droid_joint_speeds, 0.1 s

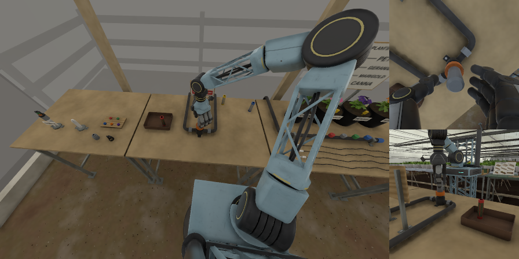R joints 20 42 61 114 -46 55 -156, 582 249 144, -2 -2 -100, -76 -65 3, 71, tips 0 -48 176, 30 45 178, 0 47 178, -30 45 178. Torso joints 495. Camera 13 213 817, 58 8 -81, 13 -99 0

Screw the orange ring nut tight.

[-0.01, 0.02, -0.02, 0.00, -0.02, -0.01, 0.01, 0.53, 0.000, 0.000, 0.000, 0.000, 0.000, 0.000, 0.000, 0.000, 0.000, 0.000, 0.000, 0.000, -0.001]
